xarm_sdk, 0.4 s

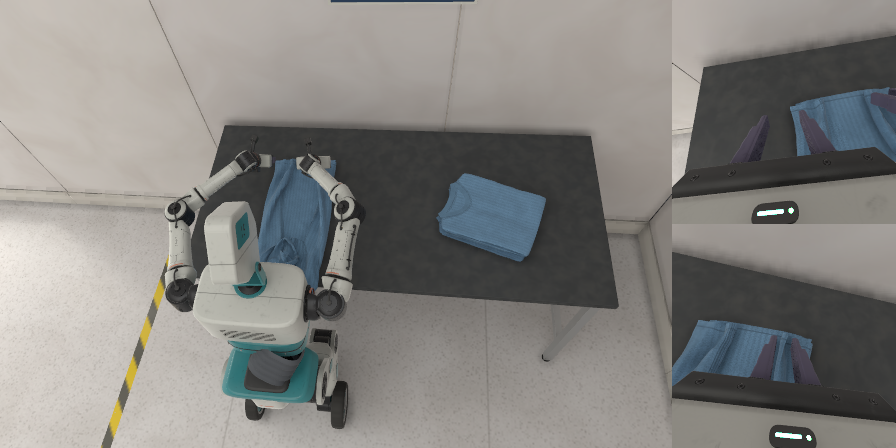R 755 -88 864, 64 5 -76, 8 -100 0, 27. L 726 126 899, 62 0 -78, -1 -100 0, 56. Base. Camera -526 -460 2553, 50 14 -86, 11 -99 -9
right.set_servo_cartesian([754.7, -87.6, 863.9, 179.9, -40.3, 4.5])
right.set_gripper_position(177)
left.set_servo_cartesian([725.8, 125.9, 898.6, -179.8, -38.6, -0.7])
left.set_gripper_position(375)
base.move(0.0, 0.0, 0.0)

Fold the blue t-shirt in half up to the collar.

right.set_servo_cartesian([754.8, -103.1, 869.3, 179.8, -40.4, 4.9])
right.set_gripper_position(309)
left.set_servo_cartesian([746.5, 110.0, 877.5, -180.0, -39.9, -3.3])
